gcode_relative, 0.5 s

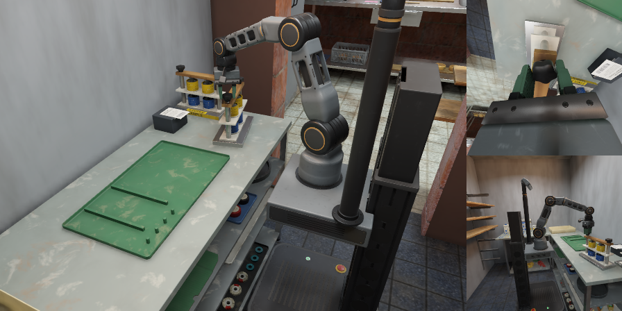R 475 -172 1028, -1 1 -100, 89 46 0, 40. Base. Camera -70 985 1575, 35 -76 -55, -92 -40 -2

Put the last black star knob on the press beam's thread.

G91 G1 X-0.1 Y0.0 Z0.0 A-0.2 B0.2 C-59.0 S34.3
